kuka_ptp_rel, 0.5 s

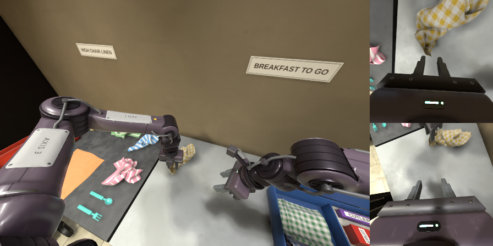R joints 111 58 -109 139 -52 -1 105, 369 -67 237, 20 46 -87, 92 -40 0, 50. L joints 96 34 -116 99 -67 1 159, 472 154 91, 0 0 -100, 9 -100 0, 30. Torso joints 768. Base. Head 12 40. Camera 139 17 688, 75 16 -64, 21 -98 0

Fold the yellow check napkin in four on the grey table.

R: PTP_REL {A1 0.00, A2 -0.06, A3 0.04, A4 -0.01, A5 -0.02, A6 0.01, A7 0.06}
L: PTP_REL {A1 -12.87, A2 3.93, A3 15.09, A4 -1.93, A5 -8.12, A6 -8.43, A7 13.14}
